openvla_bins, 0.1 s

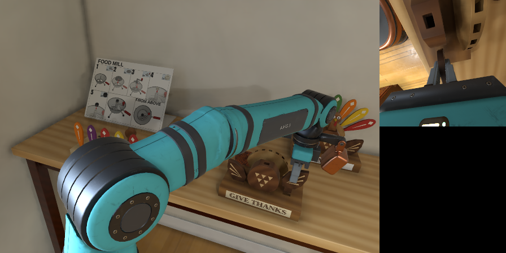R 313 149 785, -4 87 48, 40 -43 81, 13. Camera 606, 4 -88 -48

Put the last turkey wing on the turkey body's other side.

128 130 129 128 128 128 0
